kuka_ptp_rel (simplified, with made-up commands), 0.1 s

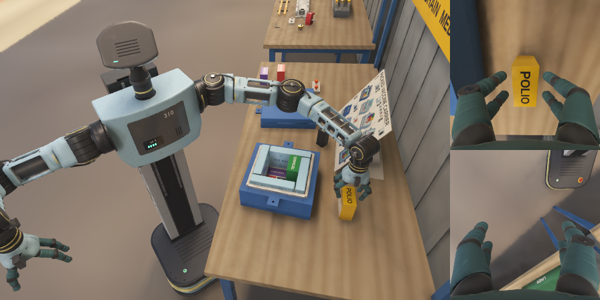R joints -62 72 82 120 93 -111 -76, 307 -466 263, 0 0 -100, 0 100 0, 112, tips 19 -66 131, 19 66 131, -19 66 131, -19 -66 131. L joints 81 55 -91 53 -89 80 43, 549 480 104, -1 0 -100, 71 71 0, 55, tips 19 35 131, 19 -36 131, -19 -36 131, -19 38 132. Torso joints 716. Base. Camera 900 -170 991, -64 32 -70, 53 84 -10

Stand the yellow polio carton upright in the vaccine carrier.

L: PTP_REL {A1 -0.17, A2 0.11, A3 -0.01, A4 0.12, A5 0.01, A6 -0.17, A7 0.01}
L: GRIP(46.7)
L: SET_thumb({thumb_x 0.0, thumb_y -1.8, thumb_z 0.0})
L: SET_index({index_x 0.0, index_y 1.5, index_z 0.0})
L: SET_middle({middle_x 0.0, middle_y 2.5, middle_z 0.0})
L: SET_ring({ring_x 0.0, ring_y -1.3, ring_z 0.0})
